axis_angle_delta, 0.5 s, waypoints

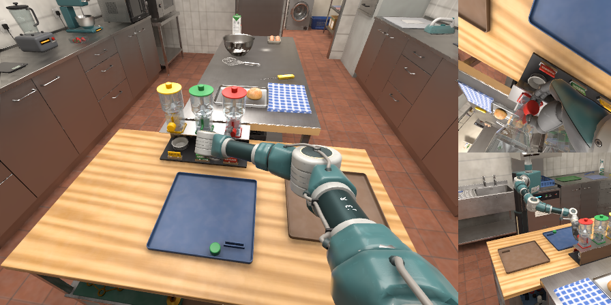R 757 -313 162, 76 -65 2, 2 -1 -100, 25, tips 15 28 124, 23 68 125, 7 67 125, -10 43 56, -22 41 51. Base. Head -23 42. Camera 132 -37 677, 68 -29 -67, -39 -92 0

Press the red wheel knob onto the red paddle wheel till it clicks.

position: 0.6 -0.3 0.0; rotation: 0.77 0.16 0.62 0.1; gripper: 1.0; thumb: 0.5 4.1 -2.0; index: -0.3 -2.3 -0.9; middle: -0.2 -2.0 -0.9; ring: 0.0 0.0 0.0; little: 0.0 0.0 0.0
base: 0.0 0.0 0.0
head: -0.1 0.0
